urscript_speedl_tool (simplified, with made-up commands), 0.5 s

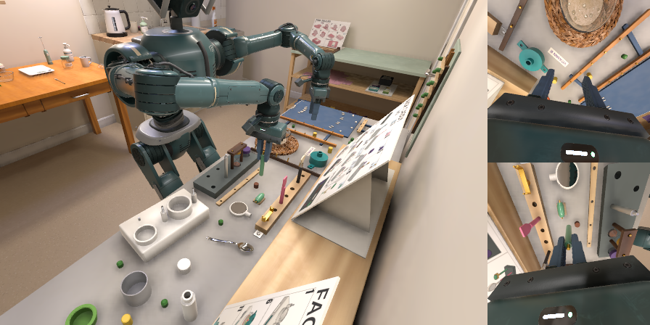R 80 449 654, 0 100 0, -88 0 48, 12. L 307 442 970, 0 100 -1, 8 1 100, 54. Base. Camera 605, 2 59 81, 100 -4 0

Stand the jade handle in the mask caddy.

right: speedl(in_tool([0.111, 0.194, 0.028, 0.00, 0.00, -0.21]), a=5)
right: rq_move(254)
left: speedl(in_tool([0.000, 0.000, 0.000, 0.00, 0.00, 0.00]), a=5)
left: rq_move(130)
set_base([0.000, 0.000, 0.000])
